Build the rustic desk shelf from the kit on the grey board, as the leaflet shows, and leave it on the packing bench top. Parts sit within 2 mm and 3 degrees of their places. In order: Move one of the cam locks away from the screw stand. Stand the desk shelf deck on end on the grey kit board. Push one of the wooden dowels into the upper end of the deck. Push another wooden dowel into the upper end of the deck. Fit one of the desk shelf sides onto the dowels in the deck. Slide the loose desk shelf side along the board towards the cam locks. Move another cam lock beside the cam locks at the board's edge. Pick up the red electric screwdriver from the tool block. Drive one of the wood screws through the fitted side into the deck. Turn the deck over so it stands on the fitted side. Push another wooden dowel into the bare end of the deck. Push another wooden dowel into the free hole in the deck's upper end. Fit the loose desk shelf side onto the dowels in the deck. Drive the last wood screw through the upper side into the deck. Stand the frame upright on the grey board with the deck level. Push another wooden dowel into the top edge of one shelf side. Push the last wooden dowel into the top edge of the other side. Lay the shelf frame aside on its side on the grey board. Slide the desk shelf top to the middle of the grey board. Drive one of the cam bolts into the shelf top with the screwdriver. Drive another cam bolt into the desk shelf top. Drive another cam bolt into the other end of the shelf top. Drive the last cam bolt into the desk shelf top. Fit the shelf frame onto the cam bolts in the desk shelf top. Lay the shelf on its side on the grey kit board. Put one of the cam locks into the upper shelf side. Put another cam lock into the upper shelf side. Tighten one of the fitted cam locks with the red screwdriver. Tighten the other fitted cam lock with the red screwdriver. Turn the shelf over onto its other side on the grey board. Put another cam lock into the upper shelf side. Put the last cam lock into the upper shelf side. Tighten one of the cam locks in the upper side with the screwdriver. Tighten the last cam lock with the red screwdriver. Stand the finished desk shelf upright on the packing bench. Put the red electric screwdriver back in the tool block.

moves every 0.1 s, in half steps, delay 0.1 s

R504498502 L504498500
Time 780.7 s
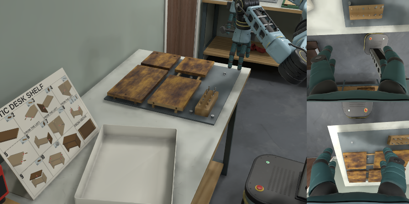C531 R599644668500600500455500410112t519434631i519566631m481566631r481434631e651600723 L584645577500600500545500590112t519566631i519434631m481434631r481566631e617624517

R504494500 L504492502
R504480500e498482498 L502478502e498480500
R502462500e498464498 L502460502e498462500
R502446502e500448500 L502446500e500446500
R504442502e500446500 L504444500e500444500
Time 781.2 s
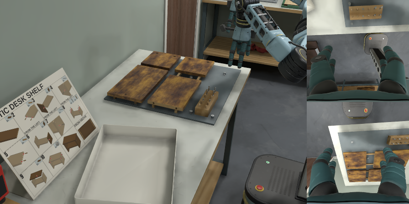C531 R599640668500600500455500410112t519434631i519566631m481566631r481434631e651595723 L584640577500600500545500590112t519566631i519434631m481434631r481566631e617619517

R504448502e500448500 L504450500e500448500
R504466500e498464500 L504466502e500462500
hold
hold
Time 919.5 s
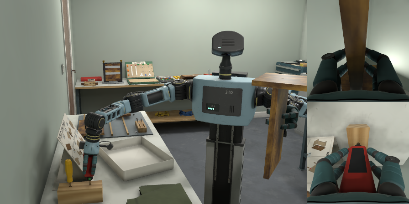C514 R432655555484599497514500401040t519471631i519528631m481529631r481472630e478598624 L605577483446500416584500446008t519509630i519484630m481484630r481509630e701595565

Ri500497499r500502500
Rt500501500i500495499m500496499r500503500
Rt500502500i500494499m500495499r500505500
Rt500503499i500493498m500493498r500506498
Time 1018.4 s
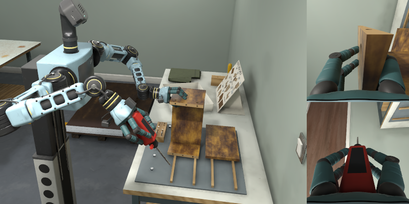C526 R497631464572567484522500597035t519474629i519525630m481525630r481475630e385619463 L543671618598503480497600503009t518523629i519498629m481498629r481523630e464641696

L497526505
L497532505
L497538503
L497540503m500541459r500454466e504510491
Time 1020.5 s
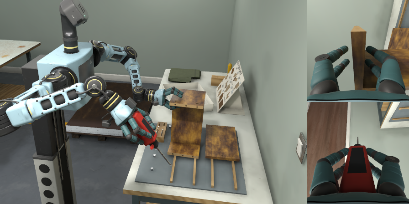C526 R497631464572567484522500597035t519474629i519525630m481525630r481475630e385618463 L532675620598504480497600503039t518526631i519471631m481471631r481527631e459642700

L419520526524500494500m500501500e472494520
L453532523537502491500
L476540521544502489500
L489542518546502489500
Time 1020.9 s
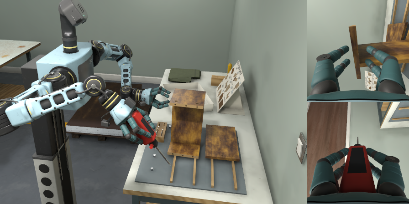C526 R497631464572567484522500597035t519474629i519525630m481525630r481475630e385618463 L519678624598504479500599517038t518527631i519472631m481473631r481527631e455641702

L491542518547500487500
L493540519546500489500
L493542519548500490500
L494542517548500490500
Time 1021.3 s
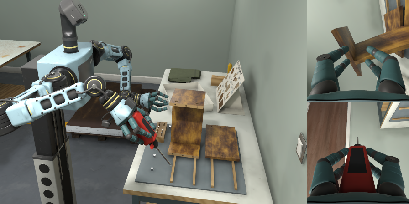C526 R497631464572567484522500597035t519474629i519525630m481525630r481475630e385618463 L518685627598502480507590543038t518527631i519472631m481473631r481527631e455643702

L494542517548502490500
L494542517546502489500
L493542519546500489500e508510492
L494542517546500489500e511510490
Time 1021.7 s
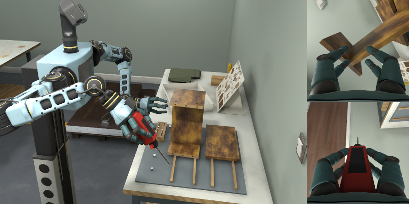C526 R497631464572567484522500597035t519474629i519525630m481525630r481475630e385618463 L518693629598502479513573567038t518527631i519473631m481473631r481527631e455645701

L495540517546500489500e511510488
L495540517548500490500
L494540517548500490500
L494542517548500490500
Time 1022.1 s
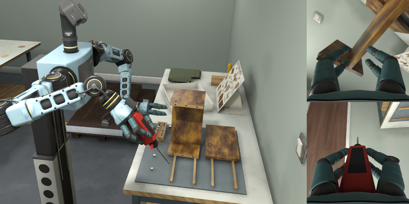C526 R497631464572567484522500597035t519474629i519525630m481525630r481475630e385618463 L517700632598501480517551584038t518527631i519473631m481473631r481527631e457647699

L494542517546502491500
L494542517546502491500
L493540519546500491500
L495538517544500491500
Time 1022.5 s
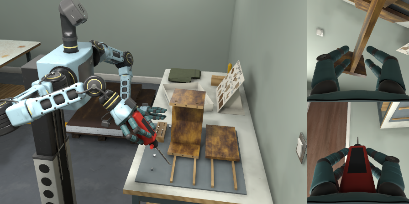C526 R497631464572567484522500597035t519474629i519525630m481525630r481475630e385618463 L516707635598501479520525595038t518527631i519473631m481473631r481527631e457650697

L500534515540500490500
L516526508531500493500
L529516501519500497500e519506484
L528506497
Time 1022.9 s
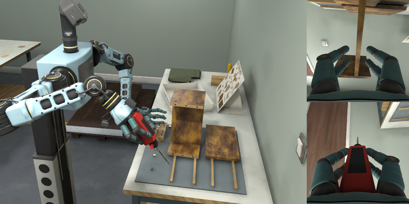C526 R497631464572567484522500597035t519474629i519525630m481525630r481475630e385618463 L518712636598500479521502598038t518527631i519473631m481473631r481527631e459652695

hold
L504500501
hold
hold
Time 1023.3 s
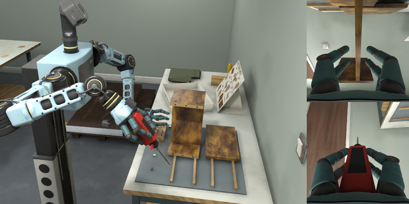C526 R497631464572567484522500597035t519474629i519525630m481525630r481475630e385619463 L521713636598500479521500598038t518527631i519473631m481473631r481527631e460652694

L517500498501500498500
L537500493501498498500
L563500488
L578500485
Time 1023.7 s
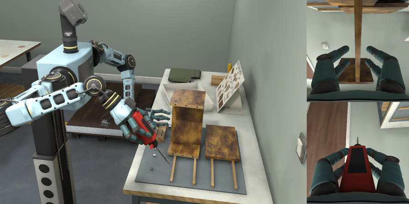C526 R497631465572567484522500597035t519474629i519525630m481525630r481475630e385619463 L524713635598500479521500598038t518527631i519473631m481473631r481527631e462653692

L587500483
L587498483e534502465
L571498488
L554496491
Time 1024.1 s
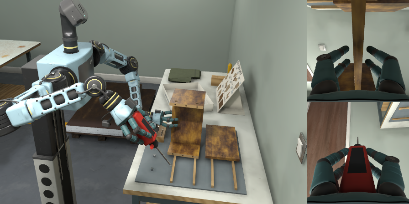C526 R497631464572567484522500597035t519474629i519525630m481525630r481475630e385618463 L539713632598499480520500598038t518527631i519473631m481473631r481527631e467654686

L530498495
hold
hold
hold
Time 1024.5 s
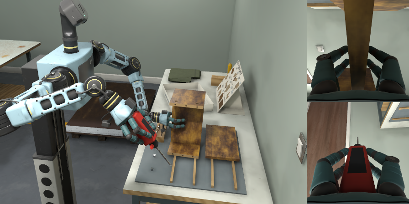C526 R497631464572567484522500597035t519474629i519525630m481525630r481475630e385618463 L545713631598500480520500598038t518527631i519473631m481473631r481527631e468654685

Lt500495500i500505500m500505500r500495500
hold
Lt500495500i500505500m500505500r500495500
Lt500495500i500505500m500505500r500495500
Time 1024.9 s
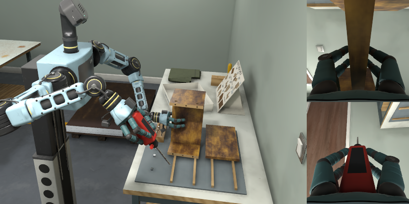C526 R497631464572567484522500597035t519474629i519525630m481525630r481475630e385618463 L545713631598500480520500598029t518522631i519477631m481477631r481523631e468654685

Lt500495500i500505500m500505500r500495500
Lt500495500i500505500m500505500r500495500
Lt500495500i500505500m500505500r500495500
Lt500495500i500505500m500505500r500495500
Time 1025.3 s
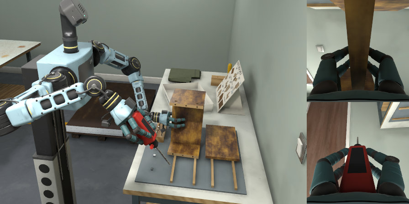C526 R497631464572567484522500597035t519474629i519525630m481525630r481475630e385618463 L545713631598500480520500598017t518516631i519483631m481483631r481517631e468654685

Lt500495500i500505500m500505500r500495500
Lt500501500i500505500m500505500r500495500
Lt500493497i500511496m500511496r500489496
Lt500479489i500531482m500531482r500470482
Lt500468479i500544464m500544464r500456464
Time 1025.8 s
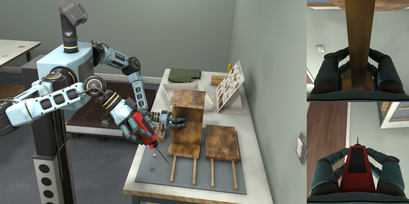C526 R497631464572567484522500597035t519474629i519525630m481525630r481475630e385618463 L545713631598500480520500598010t518513630i519487631m481487631r481513631e468654685

Lt500466476i500546459m500546459r500454458
Lt500467477r500455459
Lt500468478
Lr500455460
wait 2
L498500499
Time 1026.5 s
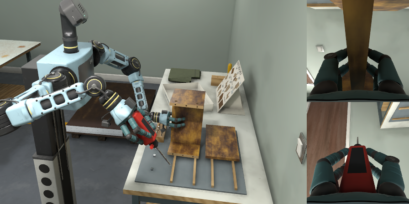C526 R497631464572567484522500597035t519474629i519525630m481525630r481475630e385618463 L545713631598500480520500598009t518512630i519487631m481487631r481512630e468654685

L498500493 B500501502
L500500484500502500500 B500503504
L501500473500504500500 B500506507
L503500466500506500500 B500507509
L503500457500506500500 B500509511
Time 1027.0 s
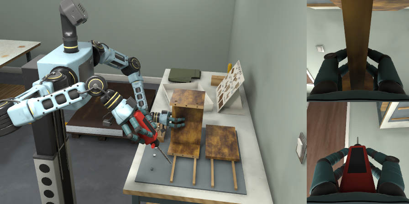C526 R499631467573567485521500598035t519474629i519525630m481525630r481475630e388618465 L545713631598500480520499598009t518512630i519487631m481487631r481512630e468655686

L504500452500506500500 B500510513
L505500441500506500500 B500512516
L504500435500508500500e520510462 B500513518
L506500429500508500500 B500514519
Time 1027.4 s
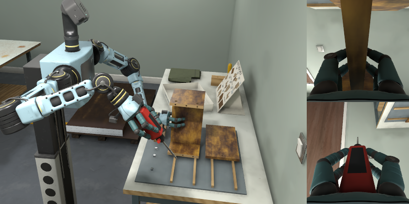C526 R504631475573567487517500599035t519474629i519525630m481525630r481475630e394618469 L545713631598499480520499598009t518512630i519487631m481487631r481512630e466657689

L506500423500510500500 B500515519
L505500417500510500500 B500516521
L506500413500510500500 B500517522
L507500409500510500500 B500517523
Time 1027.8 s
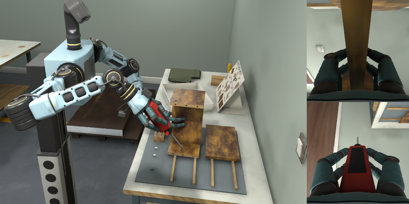C526 R511631488574567492512500599035t519474629i519525630m481525630r481475630e401618475 L545713632598499480520499598009t518512629i519487631m481487631r481512630e465660691

L507500409500510500500e521512442 B499517523
L506500406500512500500 B499517523
L506500406500512500500 B500518523
L506500406500512500500t500469480m500545459 B500517523
